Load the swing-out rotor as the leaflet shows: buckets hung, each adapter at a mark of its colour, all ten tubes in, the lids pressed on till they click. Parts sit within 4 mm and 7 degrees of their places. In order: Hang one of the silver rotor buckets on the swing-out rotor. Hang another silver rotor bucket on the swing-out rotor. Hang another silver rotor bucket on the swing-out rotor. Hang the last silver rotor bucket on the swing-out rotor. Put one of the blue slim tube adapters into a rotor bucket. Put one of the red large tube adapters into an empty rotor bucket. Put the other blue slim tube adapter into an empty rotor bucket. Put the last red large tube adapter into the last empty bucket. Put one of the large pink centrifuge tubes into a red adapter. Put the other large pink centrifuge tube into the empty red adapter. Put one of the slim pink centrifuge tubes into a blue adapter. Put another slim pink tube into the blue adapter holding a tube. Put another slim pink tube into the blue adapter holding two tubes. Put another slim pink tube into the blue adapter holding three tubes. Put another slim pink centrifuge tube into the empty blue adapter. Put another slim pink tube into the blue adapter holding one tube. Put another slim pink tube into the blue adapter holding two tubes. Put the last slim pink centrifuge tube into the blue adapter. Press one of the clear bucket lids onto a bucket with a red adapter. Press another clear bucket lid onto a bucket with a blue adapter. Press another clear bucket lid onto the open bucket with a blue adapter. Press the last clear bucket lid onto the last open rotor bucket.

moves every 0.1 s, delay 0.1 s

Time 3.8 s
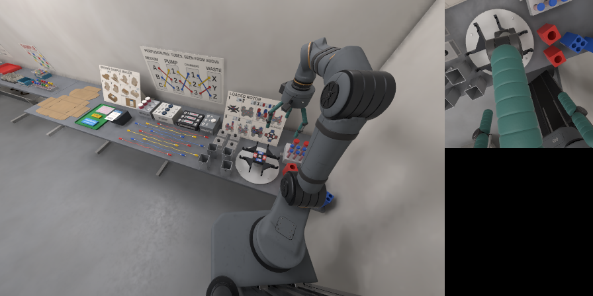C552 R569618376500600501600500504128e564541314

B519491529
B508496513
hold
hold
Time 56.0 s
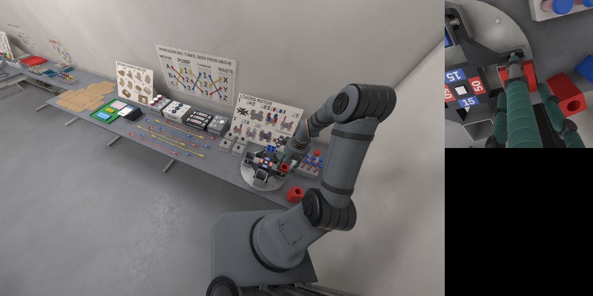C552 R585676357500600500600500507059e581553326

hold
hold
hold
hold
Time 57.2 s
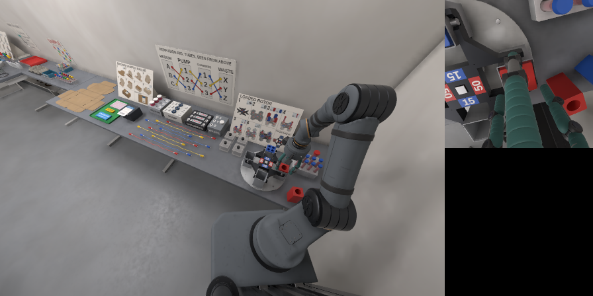C552 R586676357500600500600500507071e581553326

R506478494
R514477485500498500500
R523484475500497500500
R532497467500496500500
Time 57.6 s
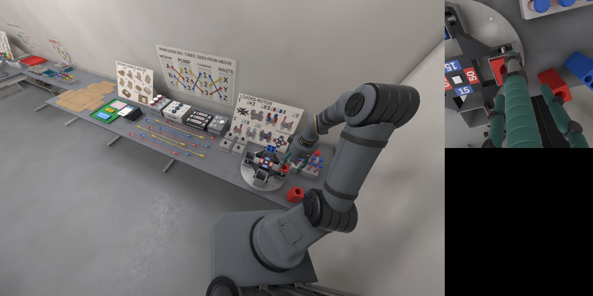C552 R590667353500600500600500509071e582548318

R536508463500496500500
R537512462500496500500
R537512462500496500500
R537511461500496500500
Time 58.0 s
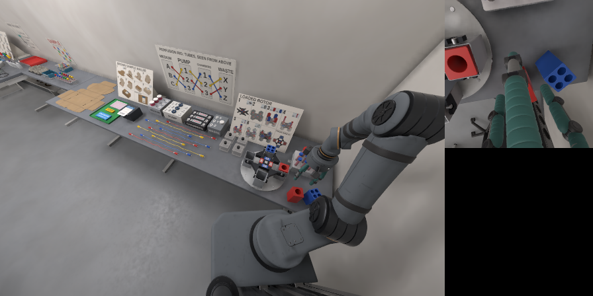C552 R605670337500600501599500515071e590547308

R534510465500496500500
R526508474499497500500
R516505484499498499500
R507502493
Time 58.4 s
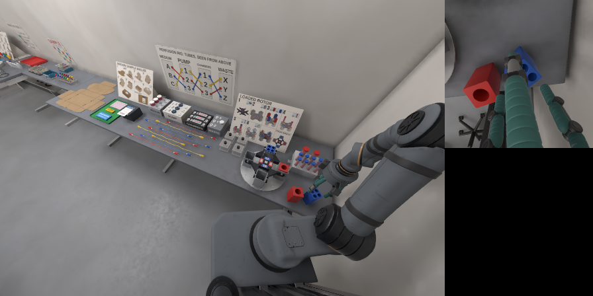C552 R618674324500600501598500520071e601549300

hold
hold
R500500501500500500500
hold
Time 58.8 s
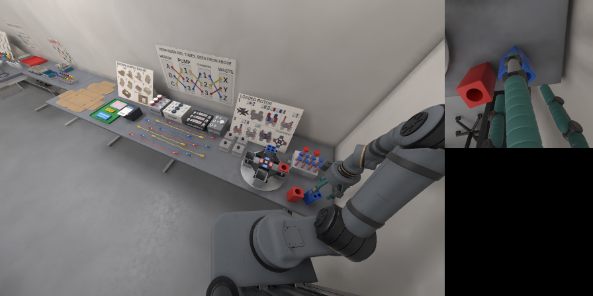C552 R619675322501600501598499520071e602549299

R500500500
hold
hold
hold
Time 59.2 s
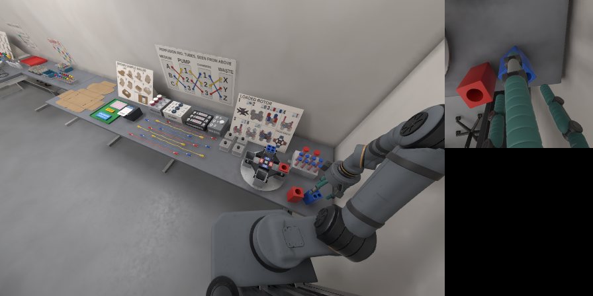C552 R619675322500600501598499520071e602550299

hold
hold
R500501500
R500507500
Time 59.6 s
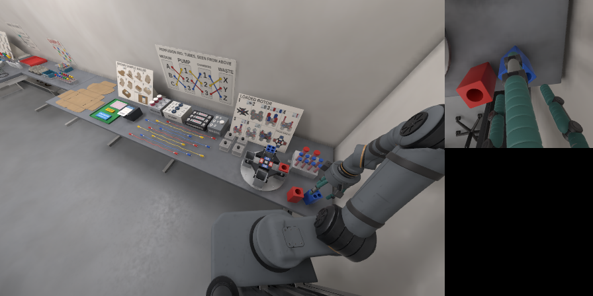C552 R619675322501600501598499520071e602550299

R500514500
R501517500
R501515500501500500480e508511505
R501509500e505508501
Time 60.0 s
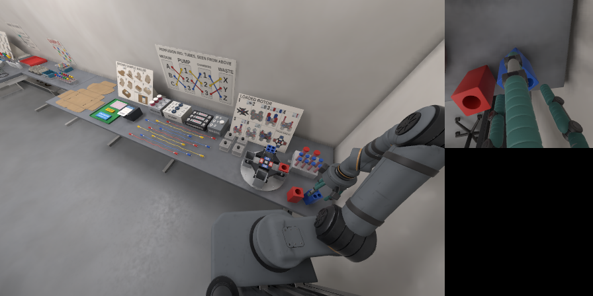C552 R620681322500600501598500520071e604552303

R500504499
R500501500500500500500
hold
R500501500
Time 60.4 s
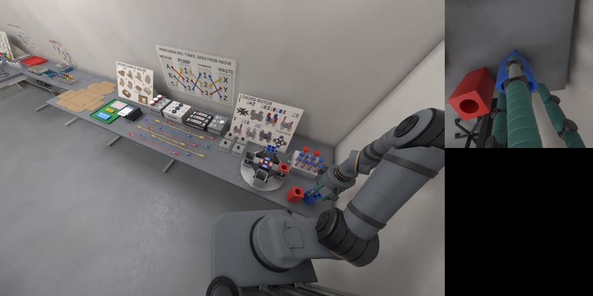C552 R620682322501600501598499520059e606554303

hold
hold
hold
hold
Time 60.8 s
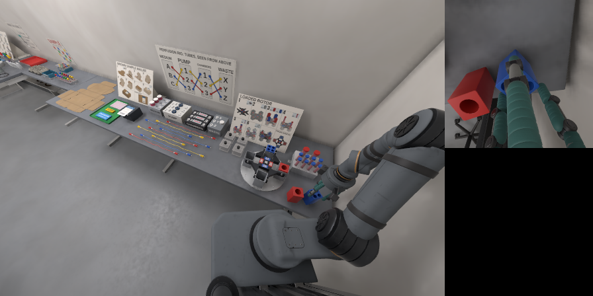C552 R620682322501600501598499520059e606554303

hold
R500492500
R500481500
R500468500
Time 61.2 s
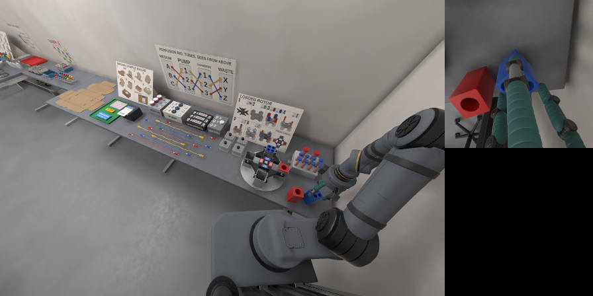C552 R620680322500600501598499520059e605554302

R499460500
R495458502
R489461504500501500500
R478466508500505500500
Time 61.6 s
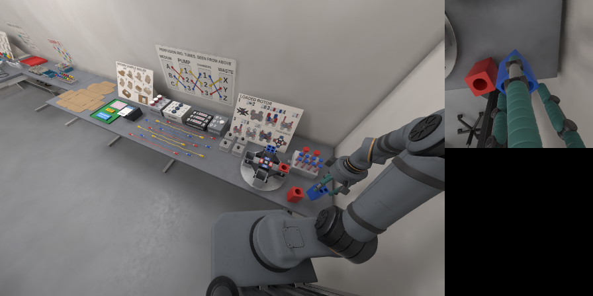C552 R618663323501600501598499520059e597545293

R468473511499510501500
R459483514499513501500
R454493517500514501500
R453498518500514500500
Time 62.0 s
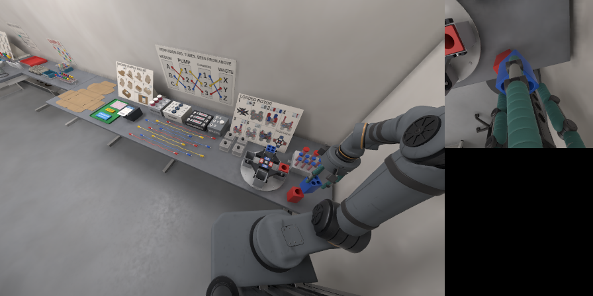C552 R604653328500600501600500505059e586541288

R452499517500514500500e486499507
R452499517500514501500e490501507
R452499516501513502500e490501510
R452499518501513501500e487501513
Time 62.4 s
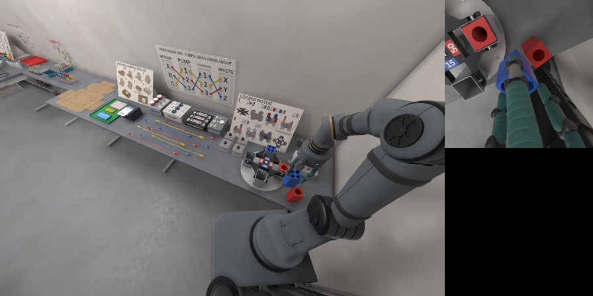C552 R583653335501600501599499484059e579540291

R451500518501514501500
R452500518500514501500
R456499516500513501500
R466499512501510501500
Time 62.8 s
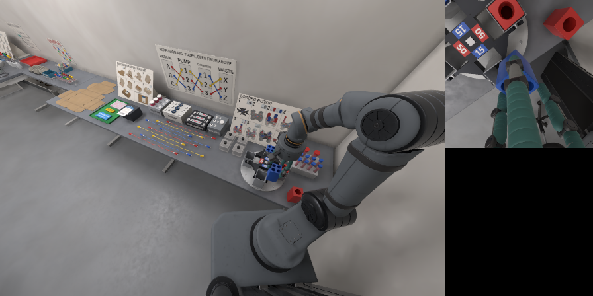C552 R563653343501600501594500465059e572540298

R476499508501507501500
R488499504
hold
hold
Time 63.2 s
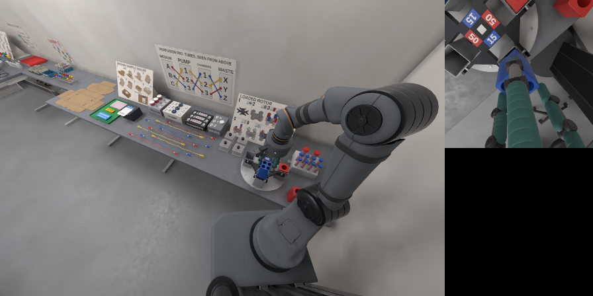C552 R554653346500600502590501457059e568540302

hold
R500500500
hold
hold
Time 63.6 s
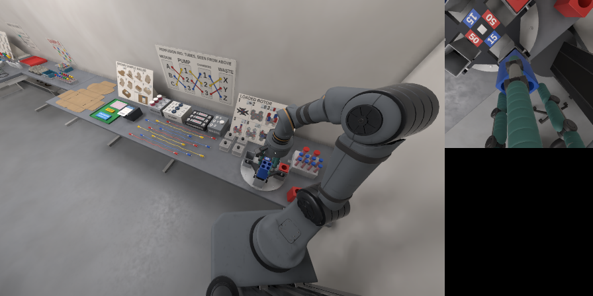C552 R554653346500600502590501457059e568540302

R499503500
R498508500499500500500
R498513500
R500518500
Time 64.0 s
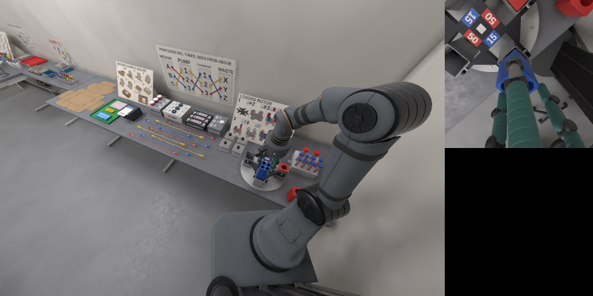C552 R553655346500600501590501457059e567541304

R500525500
R500532500e494513523
R500533500e494516523
R500529499e495516518
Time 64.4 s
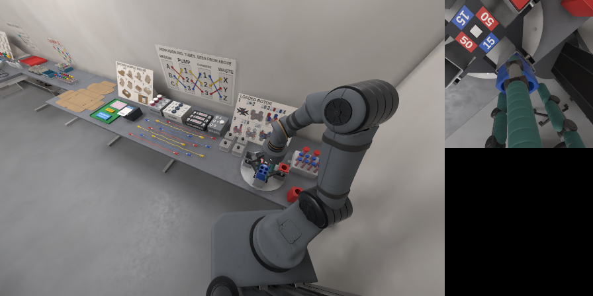C552 R553669346500600500590500457059e563546315

R500522500e496512514
R500515500e497509510
R500508500e499504504
hold
